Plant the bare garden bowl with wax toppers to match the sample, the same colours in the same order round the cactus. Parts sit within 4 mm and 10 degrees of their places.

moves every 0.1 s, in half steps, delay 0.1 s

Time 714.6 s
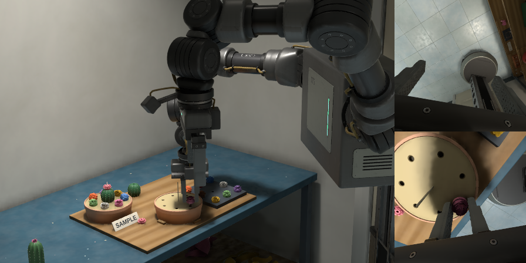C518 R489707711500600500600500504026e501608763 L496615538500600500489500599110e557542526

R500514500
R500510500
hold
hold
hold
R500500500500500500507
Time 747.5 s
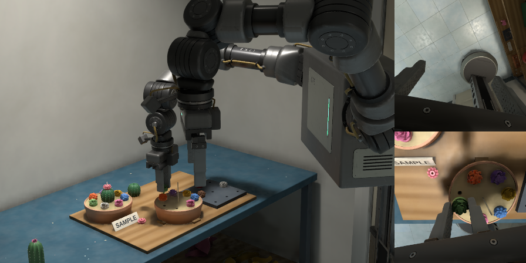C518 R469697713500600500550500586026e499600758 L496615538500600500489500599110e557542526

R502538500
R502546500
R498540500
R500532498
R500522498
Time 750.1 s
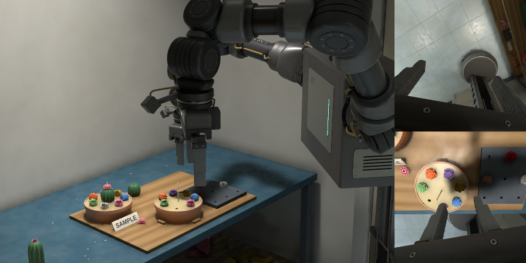C518 R488682734500600500550500586044e516592780 L496615538500600500489500599110e557542526

R574534582
R572540582e592530565
R568548580
R566554576
R564562572
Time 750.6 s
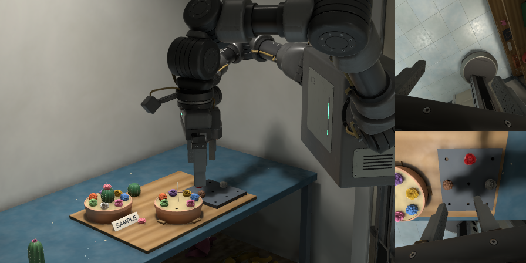C518 R506692755500600500550500586044e538600797 L496615538500600500489500599110e557542526

R556566562
R542564548
R526554530
R512536514
R504516504
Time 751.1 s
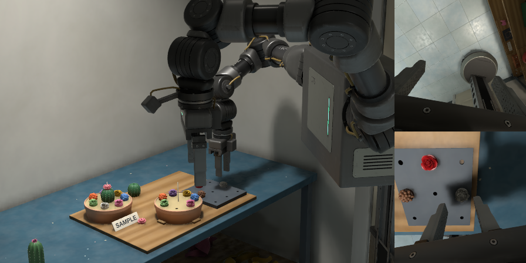C518 R517707768500600500550500587044e554608804 L496615538500600500489500599110e557542526

hold
hold
hold
R502522500
R502542500e490518494
R502546500
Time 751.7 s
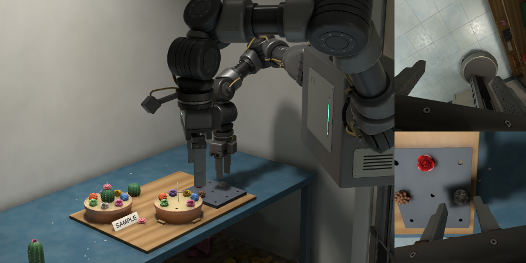C518 R517711768500600500550500586044e553610804 L496615538500600500489500599110e557542526

R500536500500500500479
R498520498
R502510498
hold
hold
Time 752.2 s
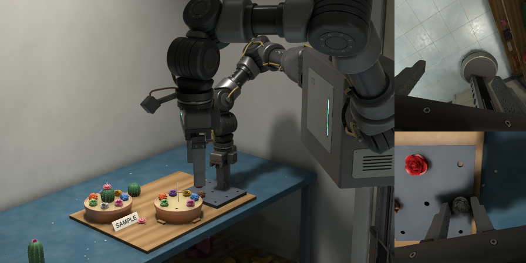C518 R517718768500600500550500586027e551612803 L496615538500600500489500599110e557542526

hold
hold
hold
hold
R498484500
R496464496
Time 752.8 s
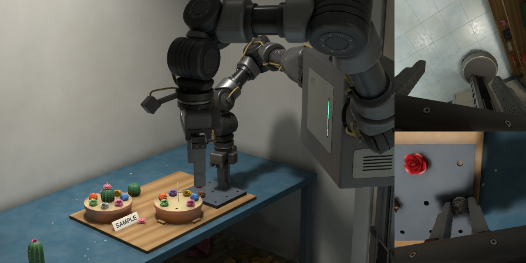C518 R517717768500600500550500586026e551612803 L496615538500600500489500599110e557542526

R484448478
R472440454
R458438434
R448438422
R444442414
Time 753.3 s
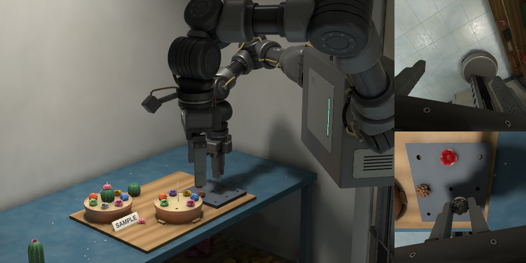C518 R511704758500600500550500586026e546609801 L496615538500600500489500599110e557542526

R445448412e404470447
R445452410e404466441
R443456408e404450431
R441462406e408454423
R441470406e416464420
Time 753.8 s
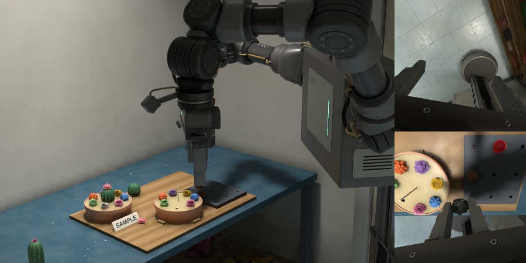C518 R496691735500600500550500586026e522601787 L496615538500600500489500599110e557542526

R439480402498500500500e422478414
R439490404
R444514416
R454536428
R470546456
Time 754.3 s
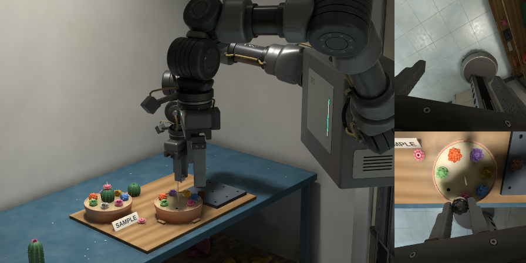C518 R482689712500600500550500586026e503596765 L496615538500600500489500599110e557542526

R486544478
R498528496
hold
hold
hold
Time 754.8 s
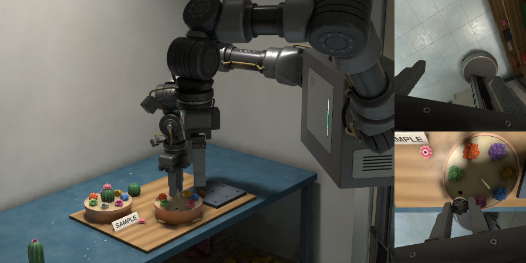C518 R479697707500600500550500586026e498602758 L496615538500600500489500599110e557542526

hold
R500518500
R500538500
R500546500
R500542500
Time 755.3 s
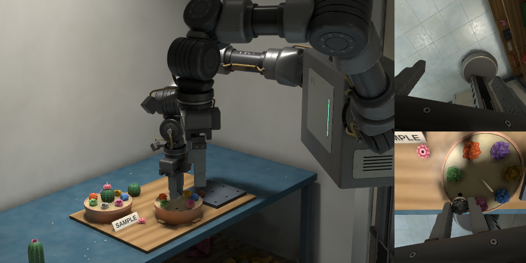C518 R479702707500600500550500586026e498604758 L496615538500600500489500599110e557542526

R500530500
R500522500
R500516500
R502514500
R500510500
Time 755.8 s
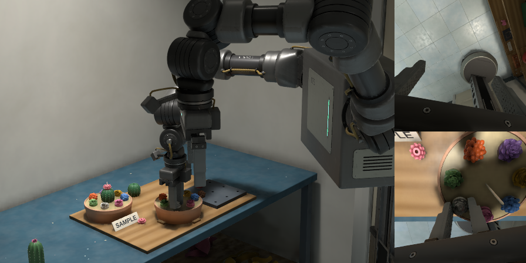C518 R479708707500600500550500586026e498609757 L496615538500600500489500599110e557542526

hold
hold
R500500500500500500507
hold
hold
hold
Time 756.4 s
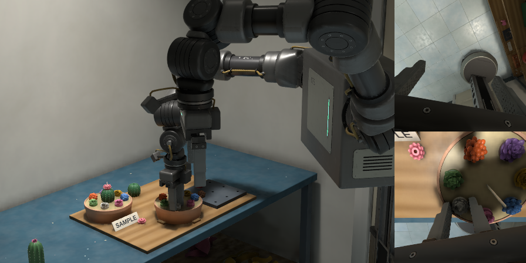C518 R479709707500600500550500586033e497610757 L496615538500600500489500599110e557542526

R500498500
R502486500
R500470500e500472502
R500458500
R500450500
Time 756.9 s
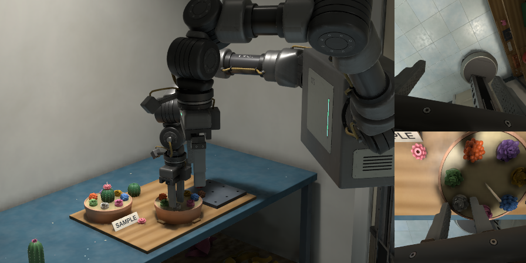C518 R479705707500600500550500586033e498608757 L496615538500600500489500599110e557542526

R498436506
R492422514500500500529
R476424534
R460436556
R446466576
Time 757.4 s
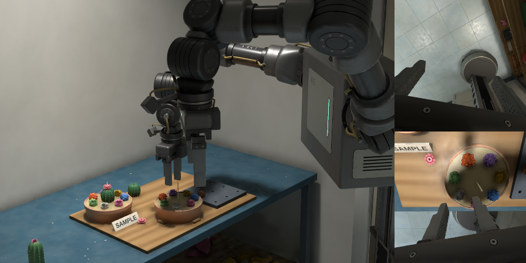C518 R474687713500600500550500586054e502595763 L496615538500600500489500599110e557542526

R437490588
R435512592e512502518
R435524592
R438532586
R440540584
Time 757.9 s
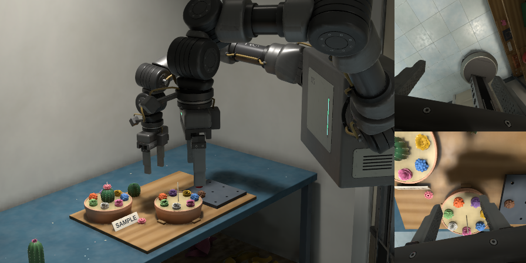C518 R460688734500600499550500586062e505595767 L496615538500600500489500599110e557542526

R440546584
R442550582
R446552576
R452552566
R464544550
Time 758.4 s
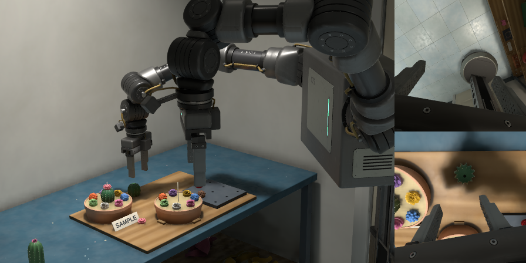C518 R445700754500600499550500586062e501604763 L496615538500600500489500599110e557542526

R476534530
R488520514
hold
hold
hold
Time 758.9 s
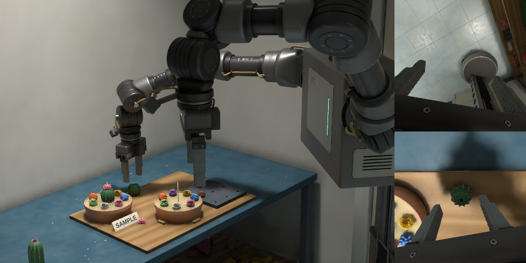C518 R441706760500600500550500586062e498611757 L496615538500600500489500599110e557542526

hold
R502526500
R504550500502500500500
R504556500
R502542500500500500476
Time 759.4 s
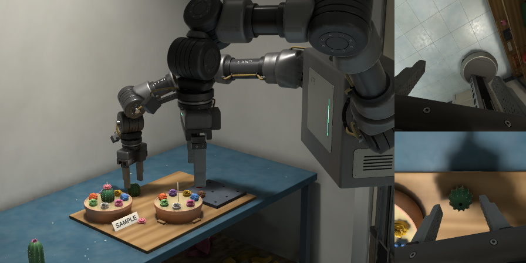C518 R442714760500600500550500586062e497616756 L496615538500600500489500599110e557542526

R500526500
R500510500
hold
hold
R500500500
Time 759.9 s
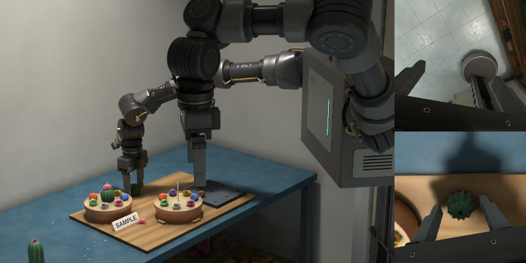C518 R442717760500600500550500586061e497619754 L496615538500600500489500599110e557542526

hold
hold
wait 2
R508484492
R518466480
R536446464
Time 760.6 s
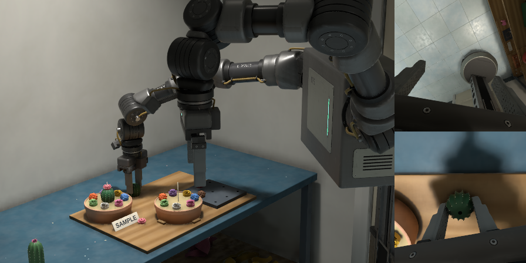C518 R442716759500600500550500586040e497618755 L496615538500600500489500599110e557542526

R552436448
R562432436
R566434430
R568438428
R568438426
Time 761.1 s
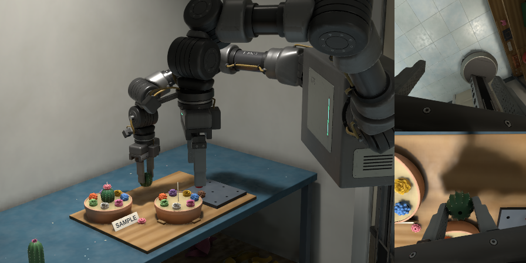C518 R455701746499600500550500586040e505605769 L496615538500600500489500599110e557542526

R570442424e512464512
R572446426e506456502
R572454426e498454490
R566464430e492464482
R550488446
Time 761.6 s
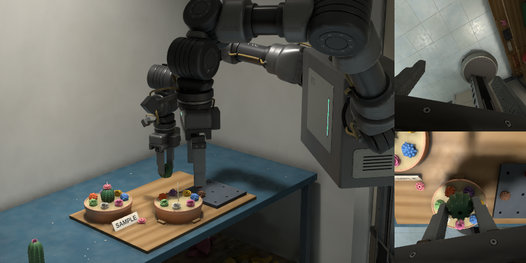C518 R474686726499600500550500586040e507594771 L496615538500600500489500599110e557542526

R534506464
R516510484
hold
hold
R502500500
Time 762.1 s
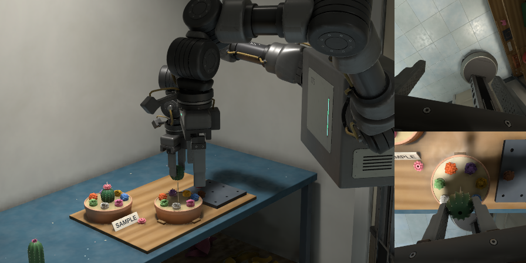C518 R480686720500600500550500586040e506594769 L495615538500600500489500599110e557542526

hold
hold
R500510500
R500520500
R500524500
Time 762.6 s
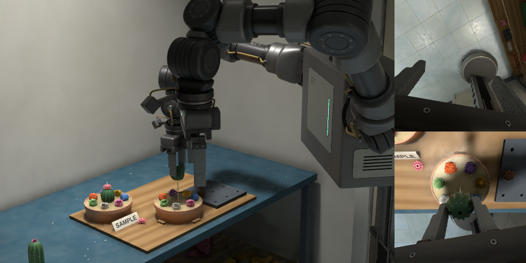C518 R480687720500600500550500586040e506594769 L496615538500600500489500599110e557542526

R500520500
R500528500
R500540500
R500554500
R500562502
